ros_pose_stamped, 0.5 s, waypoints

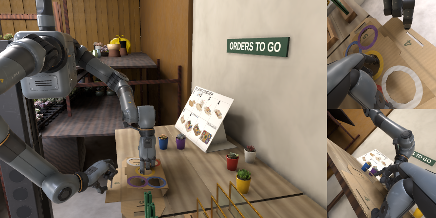R 260 -254 43, 54 40 -74, 54 51 67, 38, tips 17 9 115, 27 84 117, 6 44 75, -13 40 67. L 401 -174 37, 3 38 -92, 6 92 38, 71, tips 17 5 123, 31 -121 116, 6 -44 75, -13 -41 67. Base. Camera 285 -1101 540, 20 94 -26, 98 -21 -1
right_pose: {position: {x: 0.2601, y: -0.2540, z: 0.0433}, orientation: {x: 0.382, y: 0.850, z: 0.316, w: 0.176}}
right_gripper: {position: 0.0384}
right_thumb: {thumb_x: 0.0167, thumb_y: 0.0087, thumb_z: 0.1155}
right_index: {index_x: 0.0271, index_y: 0.0837, index_z: 0.1171}
right_middle: {middle_x: 0.0056, middle_y: 0.0436, middle_z: 0.0754}
right_ring: {ring_x: -0.0131, ring_y: 0.0402, ring_z: 0.0665}
left_pose: {position: {x: 0.4010, y: -0.1742, z: 0.0374}, orientation: {x: 0.035, y: 0.980, z: 0.193, w: 0.010}}
left_gripper: {position: 0.0711}
left_thumb: {thumb_x: 0.0173, thumb_y: 0.0053, thumb_z: 0.1234}
left_index: {index_x: 0.0307, index_y: -0.1211, index_z: 0.1161}
left_middle: {middle_x: 0.0056, middle_y: -0.0435, middle_z: 0.0747}
left_ring: {ring_x: -0.0131, ring_y: -0.0406, ring_z: 0.0668}
base: {forward: 0.0000, left: 0.0000, turn_left: 0.000}

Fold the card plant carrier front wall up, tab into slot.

right_pose: {position: {x: 0.2472, y: -0.2395, z: 0.0242}, orientation: {x: 0.375, y: 0.814, z: 0.407, w: 0.176}}
right_gripper: {position: 0.0387}
right_thumb: {thumb_x: 0.0169, thumb_y: 0.0090, thumb_z: 0.1151}
right_index: {index_x: 0.0271, index_y: 0.0844, index_z: 0.1171}
right_middle: {middle_x: 0.0056, middle_y: 0.0436, middle_z: 0.0755}
right_ring: {ring_x: -0.0133, ring_y: 0.0404, ring_z: 0.0664}
left_pose: {position: {x: 0.4012, y: -0.1738, z: 0.0364}, orientation: {x: 0.034, y: 0.981, z: 0.192, w: 0.010}}
left_gripper: {position: 0.0674}
left_thumb: {thumb_x: 0.0181, thumb_y: 0.0018, thumb_z: 0.1242}
left_index: {index_x: 0.0306, index_y: -0.1195, index_z: 0.1167}
left_middle: {middle_x: 0.0056, middle_y: -0.0438, middle_z: 0.0741}
left_ring: {ring_x: -0.0133, ring_y: -0.0408, ring_z: 0.0665}
base: {forward: -0.0001, left: 0.0000, turn_left: 0.000}
